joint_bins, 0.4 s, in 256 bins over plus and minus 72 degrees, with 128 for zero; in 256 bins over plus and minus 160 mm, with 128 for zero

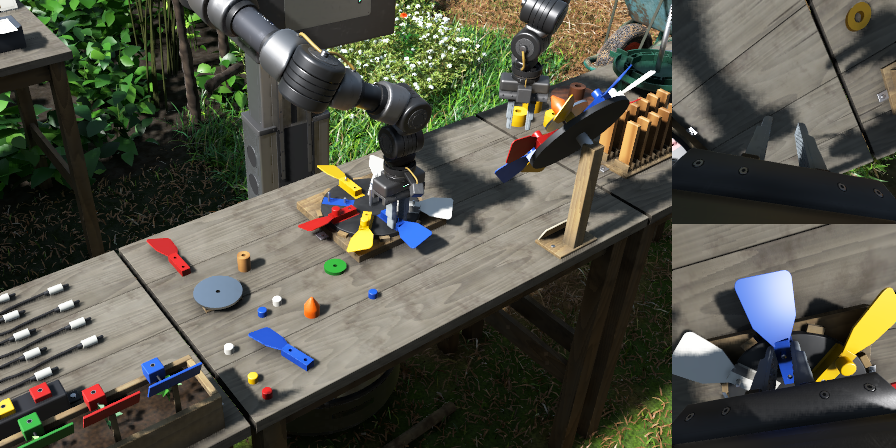R joints 80 -5 -118 87 -62 -8 -4, 433 9 46, 0 0 -100, 11 -99 0, 19. L joints 99 64 -125 129 -66 -14 -68, 350 400 145, 0 0 -100, 62 78 0, 33. Torso joints 883. Base. Camera 1664 -814 1119, -71 38 -59, 48 88 0

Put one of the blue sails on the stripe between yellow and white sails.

128 128 128 128 128 128 128 73 128 128 128 128 128 128 128 76 128 128 128 128
